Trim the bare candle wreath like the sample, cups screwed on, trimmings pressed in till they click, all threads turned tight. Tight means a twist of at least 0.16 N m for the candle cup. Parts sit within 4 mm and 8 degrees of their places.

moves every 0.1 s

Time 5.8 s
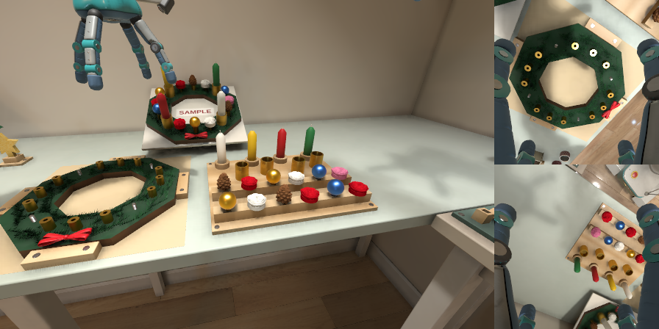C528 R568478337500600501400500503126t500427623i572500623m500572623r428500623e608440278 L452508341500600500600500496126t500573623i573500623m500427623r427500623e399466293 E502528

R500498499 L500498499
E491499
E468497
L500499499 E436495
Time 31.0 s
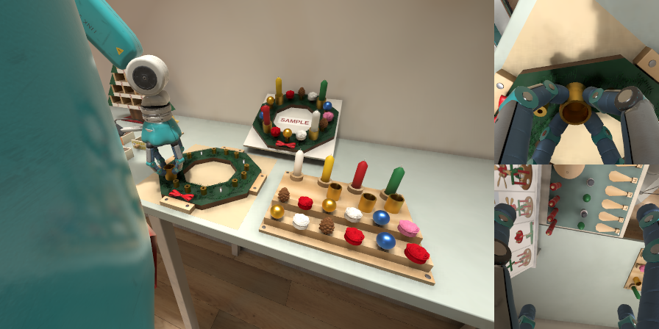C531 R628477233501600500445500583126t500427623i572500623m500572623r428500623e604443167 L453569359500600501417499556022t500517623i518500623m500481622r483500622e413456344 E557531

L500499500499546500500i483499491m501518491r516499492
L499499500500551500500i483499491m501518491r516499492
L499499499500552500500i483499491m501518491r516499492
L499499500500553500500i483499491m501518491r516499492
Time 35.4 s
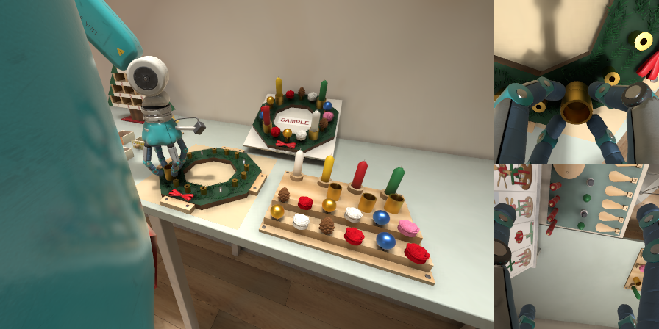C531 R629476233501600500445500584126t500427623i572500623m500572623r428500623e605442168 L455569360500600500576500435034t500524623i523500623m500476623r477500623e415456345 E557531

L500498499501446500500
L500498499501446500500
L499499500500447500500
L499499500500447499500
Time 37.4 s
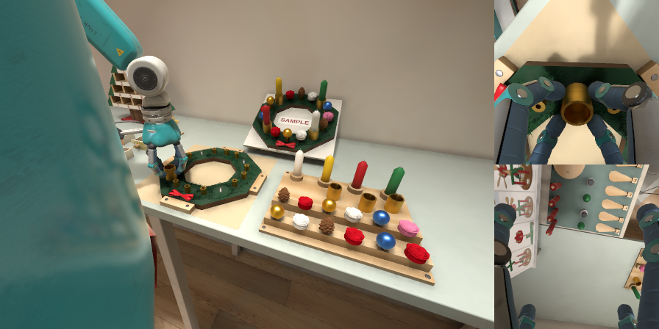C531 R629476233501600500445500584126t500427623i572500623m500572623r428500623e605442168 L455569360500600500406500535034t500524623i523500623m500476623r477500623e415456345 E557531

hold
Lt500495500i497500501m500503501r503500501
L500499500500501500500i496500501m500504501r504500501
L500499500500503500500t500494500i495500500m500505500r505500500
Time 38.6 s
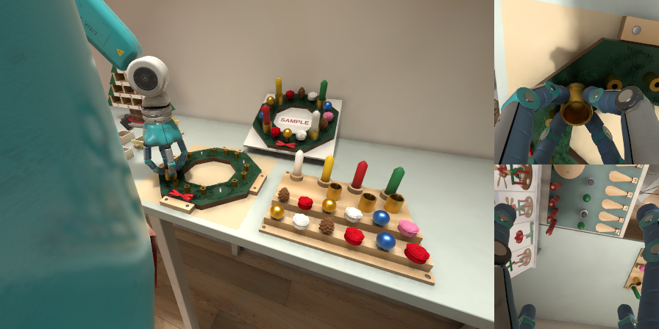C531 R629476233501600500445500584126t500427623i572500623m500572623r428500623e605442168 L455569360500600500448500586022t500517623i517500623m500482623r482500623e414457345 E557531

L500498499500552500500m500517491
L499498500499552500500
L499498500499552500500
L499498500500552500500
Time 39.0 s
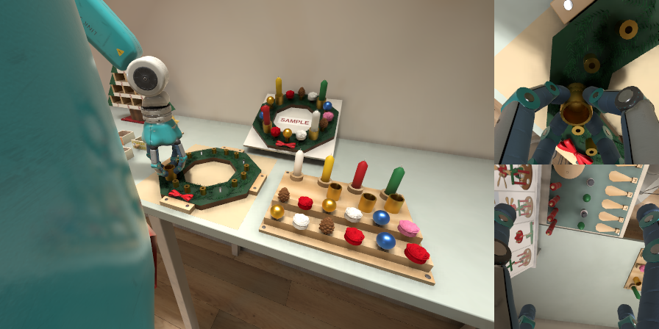C531 R629476233501600500445500584126t500427623i572500623m500572623r428500623e605442168 L455569360500600500524500597022t500517623i517500623m500482623r482500623e414456345 E557531

L500498499500552500500
L500498499500552500500
L499498499500553500500
L499498500499552500500
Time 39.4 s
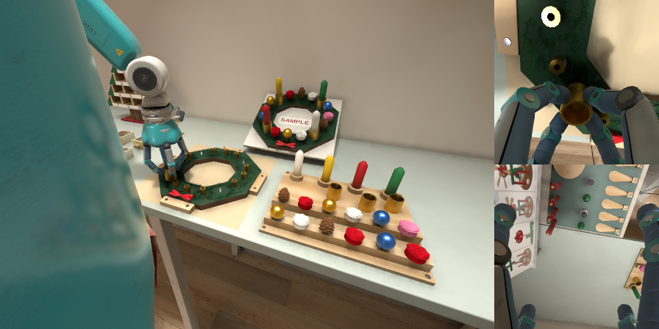C531 R628477233501600500445500583126t500427623i572500623m500572623r428500623e604443167 L453569359500600500586500552022t500517623i517500623m500482623r482500623e413457344 E557531

L499498500499552501500
L500498499500552500500
L500498499500552500500
L499498500500552500500
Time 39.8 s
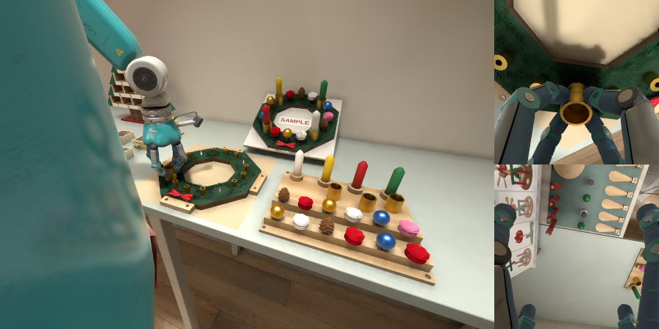C531 R628477233501600500445500583126t500427623i572500623m500572623r428500623e604443167 L453569359500600500594500467022t500517623i517500623m500482623r482500623e413457344 E557531

L499499500500552500500
L499498500500552501500
L500498499499553501500
L500499499499552500500
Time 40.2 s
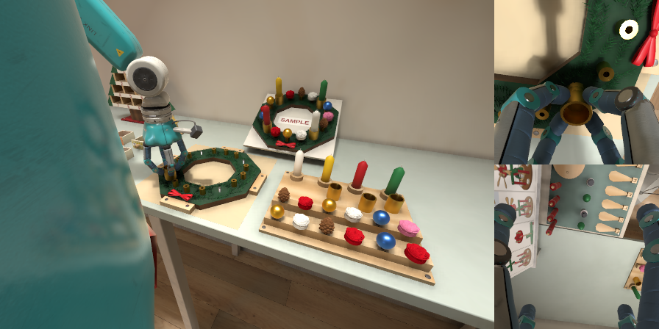C531 R629476233501600500445500584126t500427623i572500623m500572623r428500623e605442168 L455569360499600500542500409022t500517623i517500623m500482623r482500623e414457345 E557531

L500498500500552500500
L500498500500552500500
L500498500499552500500
L500498499500553500500
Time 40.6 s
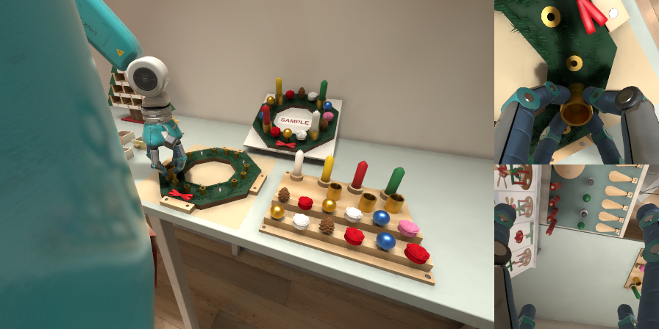C531 R628477233501600500445500583126t500427623i572500623m500572623r428500623e604443167 L453570359500600500466500406022t500517623i517500623m500482623r482500623e413457344 E557531

L500498499500553500500
L499498500500548501500
L499498500500530501500
L500498500500511500500
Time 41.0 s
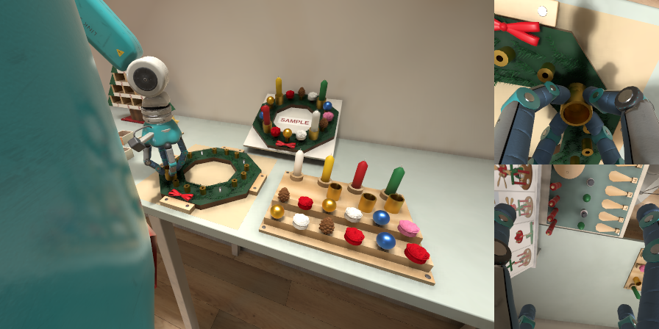C531 R629476233501600500445500584126t500427623i572500623m500572623r428500623e605442168 L455569360499600500416500446022t500517623i517500623m500482623r482500623e414457345 E557531

L500498499
hold
hold
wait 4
L499497500500499500500t500493497i491500496m500509496r510500496
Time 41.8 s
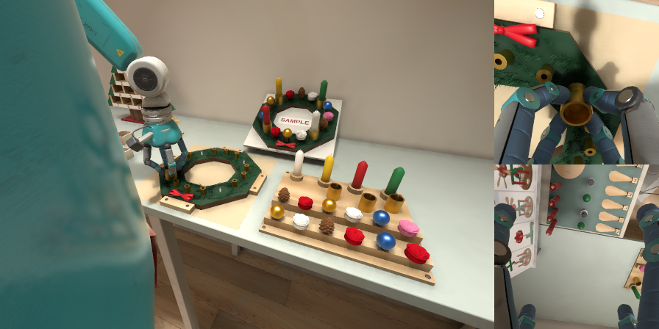C531 R628477233501600500445500583126t500427623i572500623m500572623r428500623e604443167 L453570359500600500415500447022t500517623i517500623m500482623r482500623e413457344 E557531

L499497500500497500500t500499500i499500500m500501500r501500500
L499498500500489500500t500502500i501500500m500499500r499500500
L499498499500478500500t500503500i502500500m500498500r497500500
L500498499501465500500t500503499i503500499m500497499r497500499
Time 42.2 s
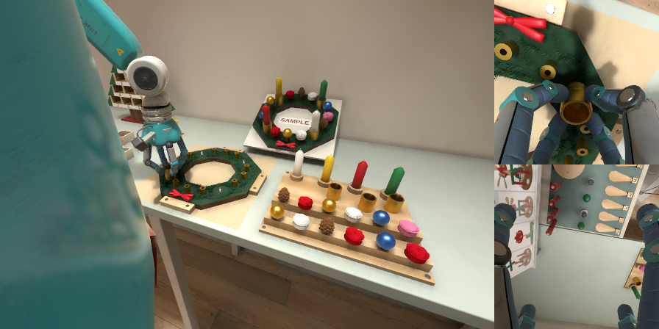C531 R629476233501600500445500584126t500427623i572500623m500572623r428500623e605442168 L455568360500600500426500433026t500519623i519500623m500479623r480500624e414456345 E557531

L500499499501454500500t500503499i503500499m500496499r496500499
L499499499500449499500i503500500
L499499500500447499500t500502500m500499500r498500500
L500499500501447500500
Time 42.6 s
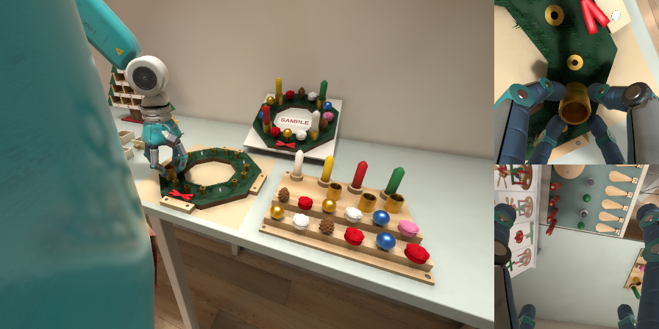C531 R629476233501600500445500584126t500427623i572500623m500572623r428500623e605442168 L455568360500600500490500400033t500522622i522500623m500476622r476500623e414456345 E557531

L500499500501448500500i501500500
L499499500500448500500
L499499500500447500500
L499499499501447500500
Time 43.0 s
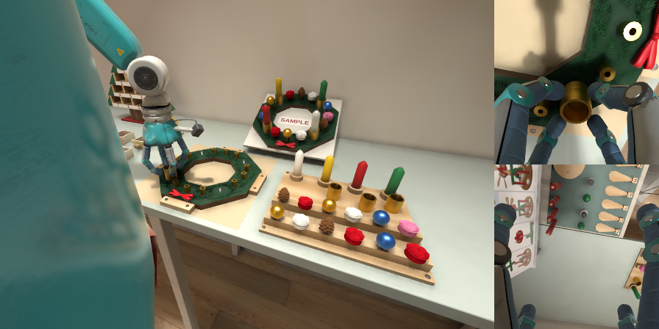C531 R629476233501600500445500584126t500427623i572500623m500572623r428500623e605442168 L455569360499600500564500424033t500523623i523500623m500477623r476500623e414457345 E557531

L499499499501448500500
L500498500501448499500
L500498500501447499500
L500499500501447500500
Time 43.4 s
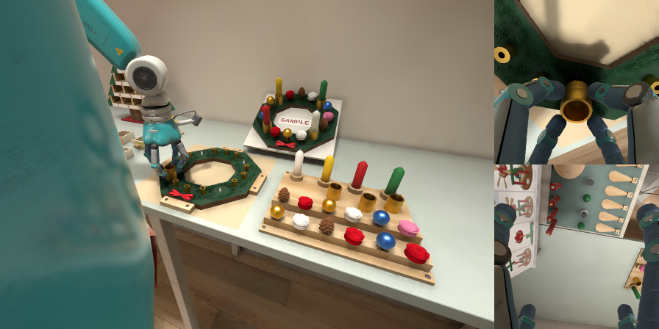C531 R629476233501600500445500584126t500427623i572500623m500572623r428500623e605442168 L455568360500600500600500492033t500523623i523500623m500477623r476500623e414456345 E557531

L500499499500448500500
L499499499500448500500
L499499500501447500500
L499499500501447500500
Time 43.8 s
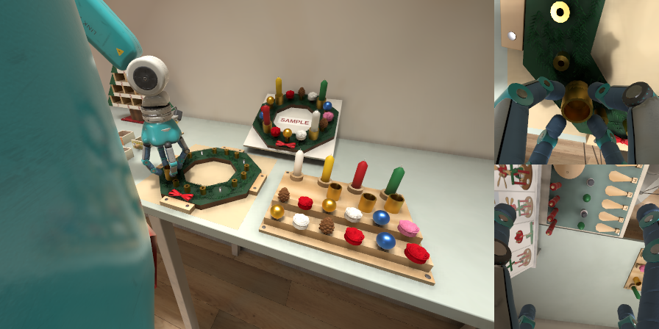C531 R629476233501600500445500584126t500427623i572500623m500572623r428500623e605442168 L455568360499600500576500566033t500523623i523500623m500477623r476500623e414457345 E557531

L500499499501448499500
L500499500501448499500
L500498500500448500500
L499499500500447500500
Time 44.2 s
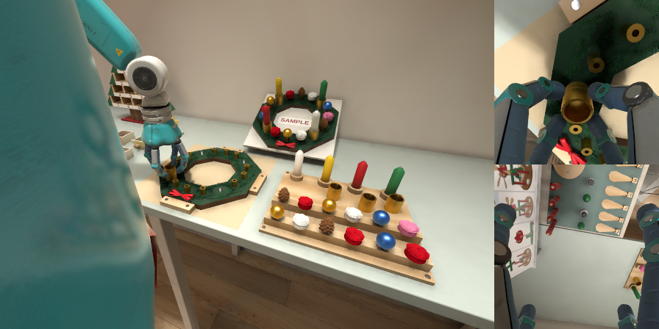C531 R629476233501600500445500584126t500427623i572500623m500572623r428500623e605442168 L455568360500600500506500600033t500523623i523500623m500477623r476500623e414457345 E557531

L499499500500447500500
L499499499501448500500
L499499499501448500500
L500499500501447500500
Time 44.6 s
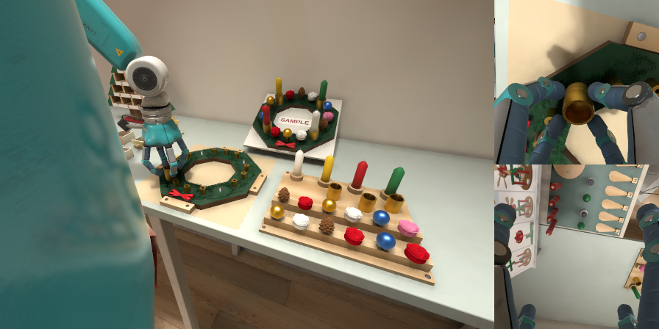C531 R629476233501600500445500584126t500427623i572500623m500572623r428500623e605442168 L455569360499600500433499574033t500523623i523500623m500477623r476500623e414457345 E557531

L500498500500451499500
L500499500500470499500
L499499500500489500500
hold
